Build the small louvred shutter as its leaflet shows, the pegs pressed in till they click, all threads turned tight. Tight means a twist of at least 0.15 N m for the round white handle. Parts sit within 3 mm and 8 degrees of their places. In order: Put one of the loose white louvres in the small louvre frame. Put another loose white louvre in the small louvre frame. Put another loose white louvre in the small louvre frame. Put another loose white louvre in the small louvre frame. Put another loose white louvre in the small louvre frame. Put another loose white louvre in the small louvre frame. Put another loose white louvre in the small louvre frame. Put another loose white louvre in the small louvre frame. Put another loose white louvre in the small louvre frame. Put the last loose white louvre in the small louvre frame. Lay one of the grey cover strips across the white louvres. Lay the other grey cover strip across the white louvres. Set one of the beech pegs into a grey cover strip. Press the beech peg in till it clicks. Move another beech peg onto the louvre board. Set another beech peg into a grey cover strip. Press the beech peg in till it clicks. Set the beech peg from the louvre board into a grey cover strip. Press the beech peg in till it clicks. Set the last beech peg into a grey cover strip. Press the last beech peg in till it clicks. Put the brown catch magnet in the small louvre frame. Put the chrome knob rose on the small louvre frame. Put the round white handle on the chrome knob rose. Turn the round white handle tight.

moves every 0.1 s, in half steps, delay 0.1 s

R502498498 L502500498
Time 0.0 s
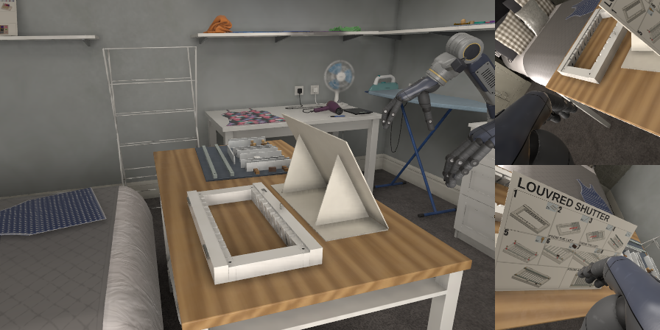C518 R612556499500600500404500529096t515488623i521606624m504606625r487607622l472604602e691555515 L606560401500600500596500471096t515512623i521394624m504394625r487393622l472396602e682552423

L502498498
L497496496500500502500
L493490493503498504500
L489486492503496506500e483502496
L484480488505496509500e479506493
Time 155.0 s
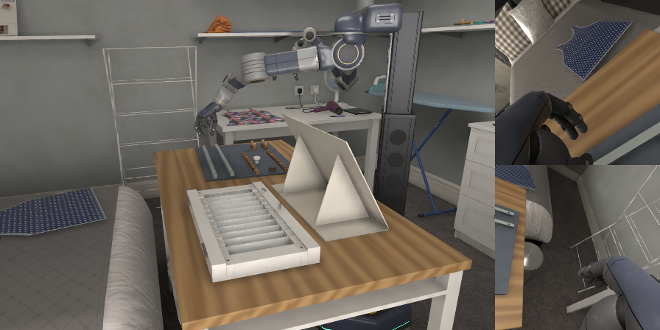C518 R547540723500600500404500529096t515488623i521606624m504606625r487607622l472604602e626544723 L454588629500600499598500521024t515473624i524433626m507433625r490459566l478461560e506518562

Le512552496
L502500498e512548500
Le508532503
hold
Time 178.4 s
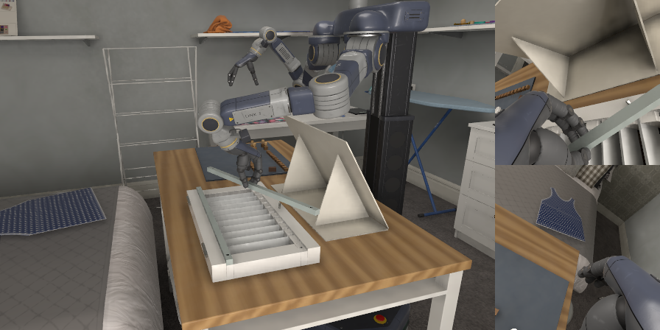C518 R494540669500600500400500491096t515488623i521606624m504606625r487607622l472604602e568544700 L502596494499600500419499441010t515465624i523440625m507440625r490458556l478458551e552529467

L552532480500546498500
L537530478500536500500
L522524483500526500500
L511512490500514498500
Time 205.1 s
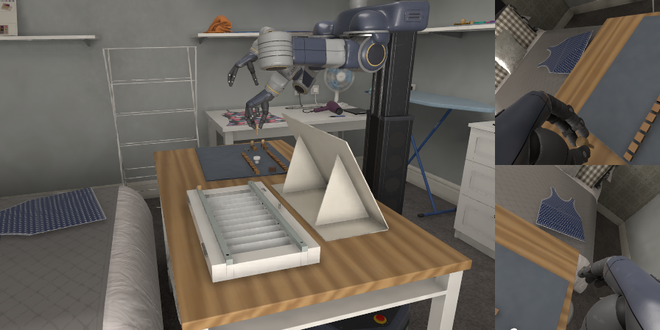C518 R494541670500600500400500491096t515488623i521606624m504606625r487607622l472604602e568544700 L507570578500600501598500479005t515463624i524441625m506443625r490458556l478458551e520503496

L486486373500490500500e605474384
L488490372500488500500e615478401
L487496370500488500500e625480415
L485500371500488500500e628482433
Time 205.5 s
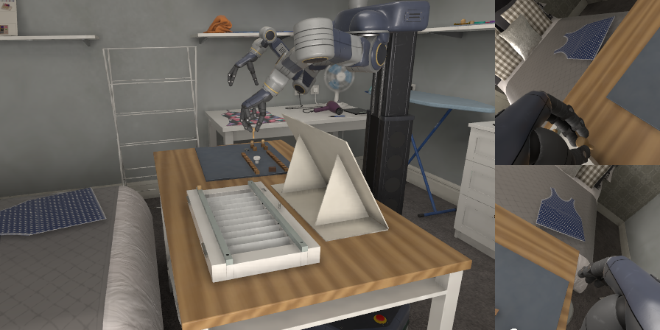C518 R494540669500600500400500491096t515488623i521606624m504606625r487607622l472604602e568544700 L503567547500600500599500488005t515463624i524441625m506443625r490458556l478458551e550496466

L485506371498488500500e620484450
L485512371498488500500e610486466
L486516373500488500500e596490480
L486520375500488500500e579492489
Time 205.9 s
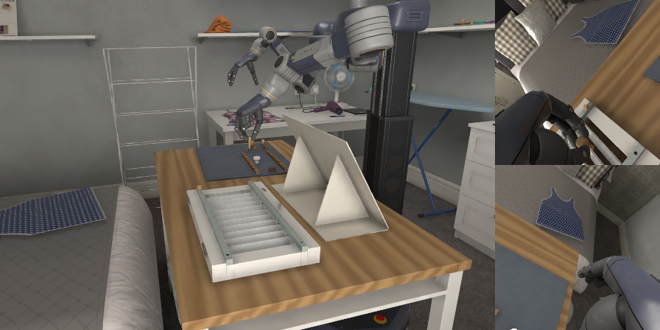C518 R494540669500600500400500491096t515488623i521606624m504606625r487607622l472604602e568543700 L499568522500600500600500496005t515463624i524441625m506443625r490458556l478458551e569494458

L486524375500488500500e566494493
L486526375500488500500e548498497
L486528377500488500500e530498500
L486528377498490500500t500488496m500505498r500499499
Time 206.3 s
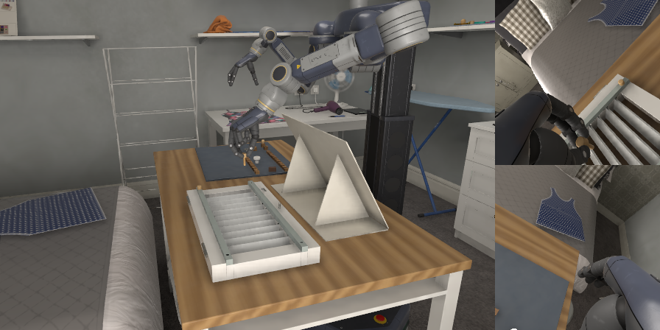C518 R494540669500600500400500491096t515488623i521606624m504606625r487607622l472604602e568544700 L495573494500600500600500505005t515463624i524441625m506443625r490458556l478458551e584493456

L486528377498490500500
L488528374500488502500
L488526374500488502500e501538494
L486526377498490500500e495546495
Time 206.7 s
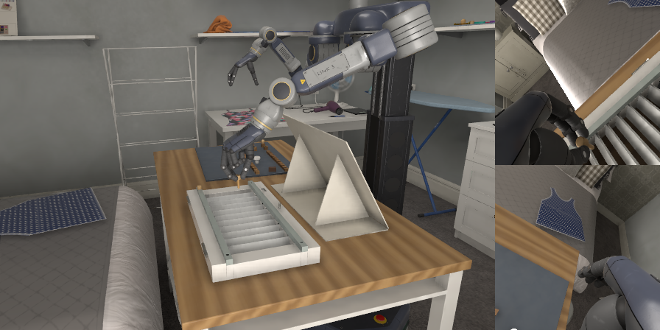C518 R494540669500600500400500491096t515488623i521606624m504606625r487607622l472604602e568544700 L492580466500600501599500514005t515463624i524441625m506443625r490457556l478458551e588496456

L486528377498490500500e489558495
L487532381498490500500e484568498
L485536385498490500500e472568502
L490540404498490500500e466560505
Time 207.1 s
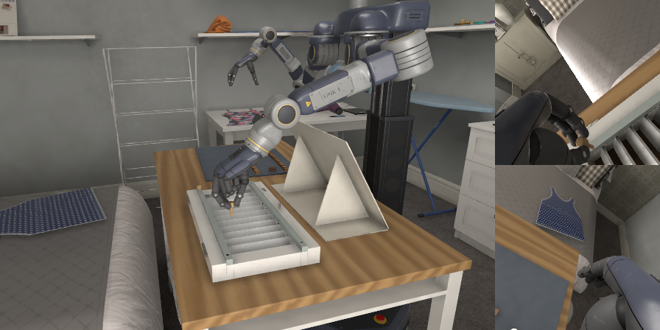C518 R494540669500600500400500491096t515488623i521606624m504606625r487607622l472604602e568544700 L488587438500600501598500522005t515463624i524441625m506443625r490457555l478458551e586509455

L495540434498492500500e469546507
L499528464e479528505
L500510486
hold
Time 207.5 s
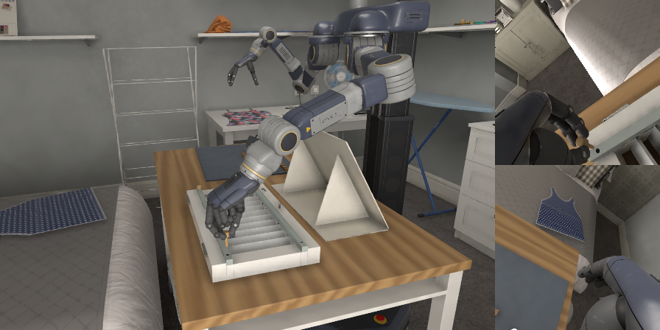C518 R494540669500600500400500491096t515488623i521606624m504606625r487607622l472604602e568544700 L486595423500600501596499527005t515463624i524441625m506443625r490457555l478458551e580519456

hold
L502498502
hold
hold
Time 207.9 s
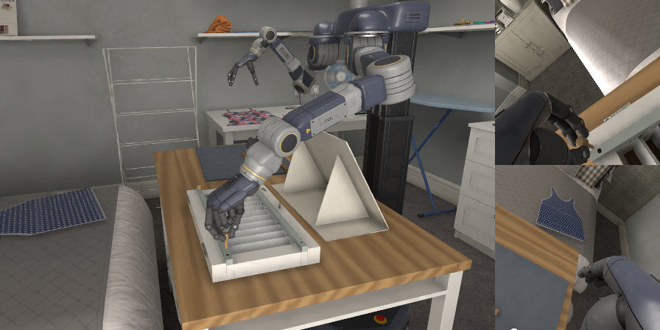C518 R494540669500600500400500491096t515488623i521606624m504606625r487607622l472604602e568544700 L486596422500600500596500527005t515463624i524441625m506443625r490457555l478458551e580520456

L501498504
hold
hold
hold
L504514499502500502500
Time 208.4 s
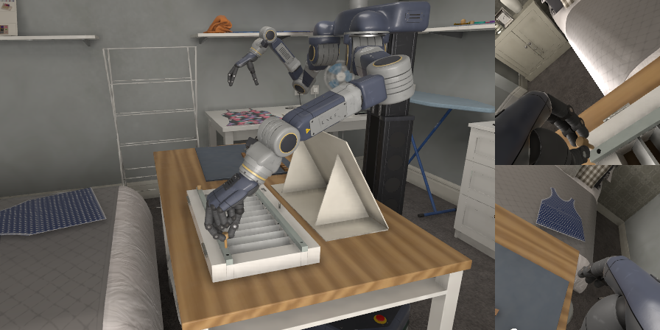C518 R494540669500600500400500491096t515488623i521606624m504606625r487607622l472604602e568544700 L486596423500600500596500527005t515463624i524441625m506443625r490457555l478458551e580519456

L506528497
L506528499
L502518500500500502500
L502516502
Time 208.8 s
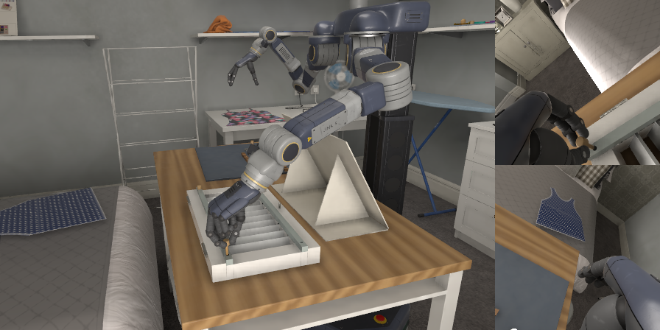C518 R494540669500600500400500491096t515488623i521606624m504606625r487607622l472604602e568544700 L486600422499600501596500527005t515463624i524441625m506443625r490457555l478458551e580523457

L502522502
L502528502500500498500
L502526502
Lt502493498i500503499m500502499
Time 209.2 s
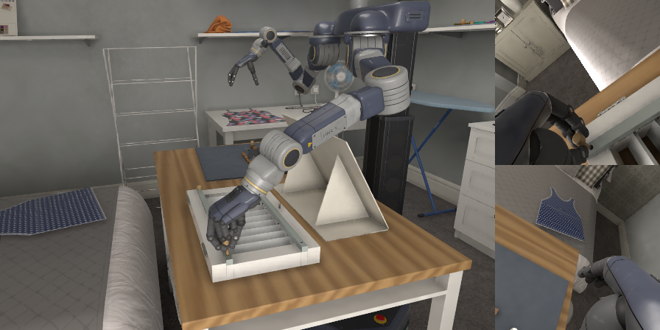C518 R494541670500600500400500491096t515488623i521606624m504606625r487607622l472604602e568544700 L486603422499600501596501527000t514457622i523444624m506446624r490457555l478458551e579526458

L502498500t502499500i500501500m501500500
hold
hold
L500470502t500501500
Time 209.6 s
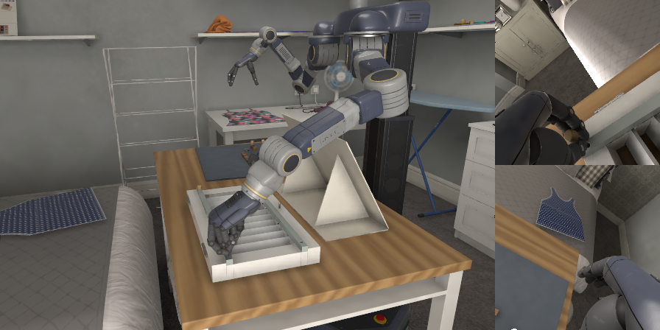C518 R494540669500600500400500491096t515488623i521606624m504606625r487607622l472604602e568544700 L486605422499600501596501527000t516454622i523445624m506447623r490457555l478458551e579527458

L499442510r500500501l501501501e510452488
L498428543500496500500
L498434583500492500500r500500501
L496446610500492500500t500499500m499500500
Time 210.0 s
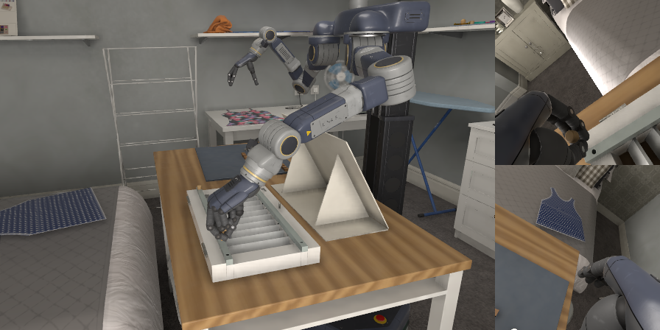C518 R494540669500600500400500491096t515488623i521606624m504606625r487607622l472604602e568544700 L486593429499600501596501529000t516456622i523445624m507447623r490457557l478459552e582512455

L493456620502490500500t500497500m499501500e482396505
L492462624502490500500t500496499i499502500r500500499e467408511
L494464624502490500500t500495498i499503499m500502499l500500499
L494464624502488500500t500494498i499504499m500503499
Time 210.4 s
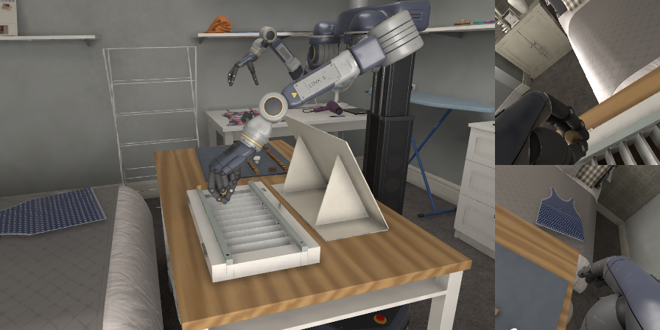C518 R494540669500600500400500491096t515488623i521606624m504606625r487607622l472604602e568544700 L484584451499600500594501535000t516455622i523444625m506447624r490457557l478459552e579496456

L491462622502488500500e465484509
L491466622500490500500r500499500e451488511
L492472624500490500500i500503499m500503499e443512510
L492480626502488500500t500495498e433532512
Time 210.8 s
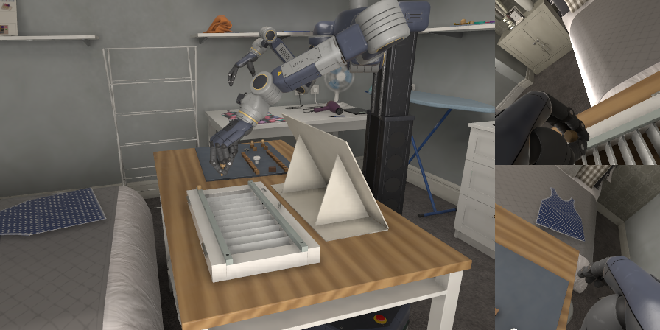C518 R494540669500600500400500491096t515488623i521606624m504606625r487607622l472604602e568543700 L483576482499600500590501543000t516453622i523446624m506448624r490457556l478459551e569492459

L494488626502490498500e415528524
L492494626500490498500i499503499e400518537
L492498626500490500500t500495498e392518552
L494506626500490500500e392524564
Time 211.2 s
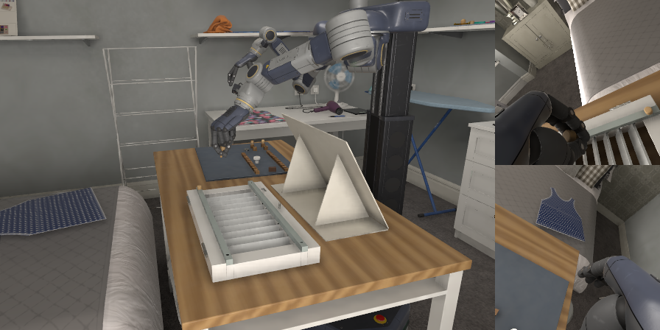C518 R494540669500600500400500491096t515488623i521606624m504606625r487607622l472604602e568544700 L481574507499600500587500549000t516453622i523446624m506449624r490457556l478459551e554496463

L494514626500490500500e392528580
L494520624500490500500e400534589
L494526624500490500500e408536602
L493534622500490500500e419540611
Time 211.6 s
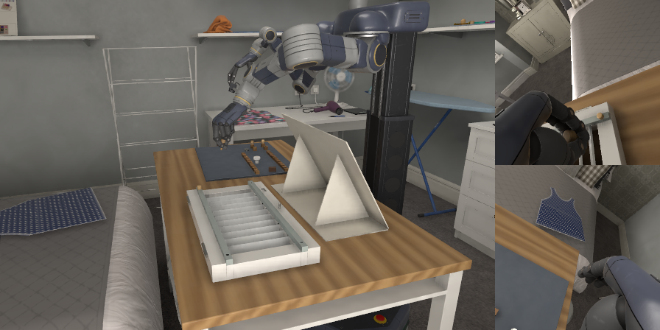C518 R494540670500600500400500491096t515488623i521606624m504606625r487607622l472604602e568544700 L479576535499600500583501556000t516453622i523446625m506449624r490457556l478459551e531502480

L493538620500490498500e434542617
L493540620502490500500e449546621
L495544618502490500500e463546621
L494546616500490500500e476544625
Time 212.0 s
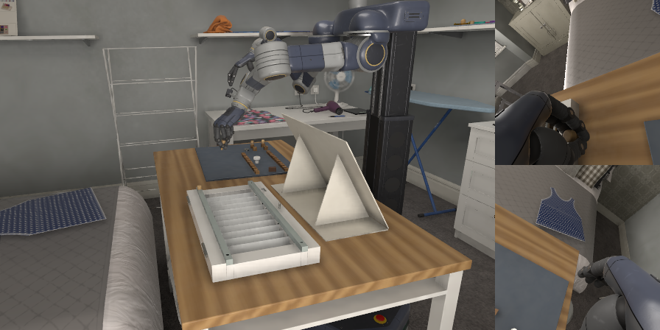C518 R494540670500600500400500491096t515488623i521606624m504606625r487607622l472604602e568543700 L477585563500600500578500563000t516453622i523446625m506448624r490457556l478459551e516512506

L494546616500492502500e488540629
L494546616500492502500e503538631
L494544612502492500500e515536631
L496536596502492500500
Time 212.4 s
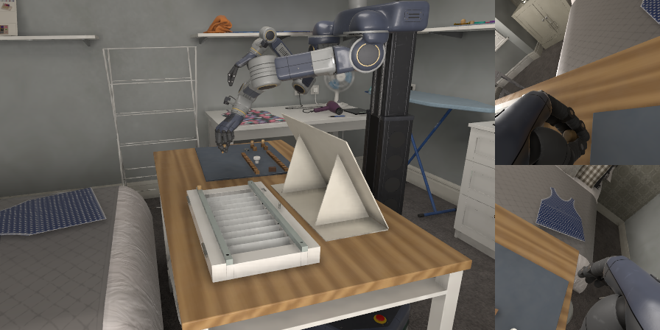C518 R494540670500600500400500491096t515488623i521606624m504606625r487607622l472604602e568543700 L476596589500600499573500568000t516453622i523446625m506448624r490457556l478459551e513521535

L498530571500494502500
L499530538
L499532510
L500530498
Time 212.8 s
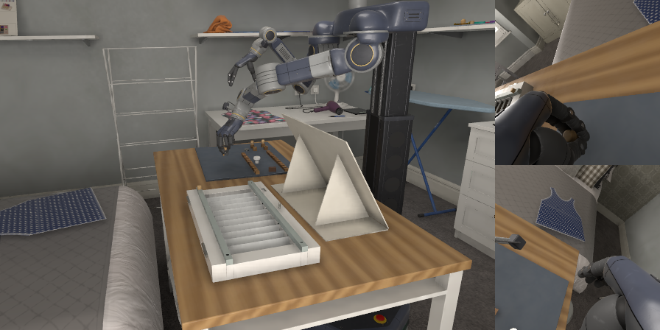C518 R494541670500600500400500491096t515488623i521606624m504606625r487607622l472604602e568543700 L475604605500600499570501572000t516453622i523446625m506448624r490457556l478459551e519527555

L501528496
L502516498
hold
hold
